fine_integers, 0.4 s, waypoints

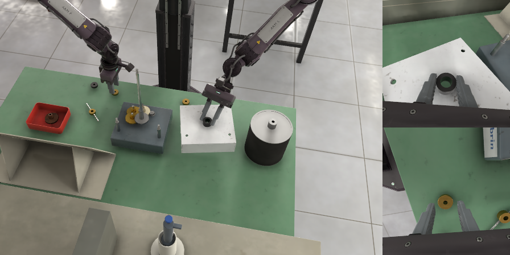R 332 -165 806, 0 0 -100, 100 -8 0, 38. L 484 248 887, 72 -26 -65, -35 -94 0, 33. Base. Camera 1376 308 2025, -59 -8 -80, -18 98 4
33171,-16482,80592,23091,21266,31,3789,48369,24784,88695,26809,-4843,12430,3291,0,0,0

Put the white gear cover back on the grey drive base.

33089,-16524,80565,23086,21268,51,3789,48656,20079,102482,26293,-5707,12396,0,-15,-10,0
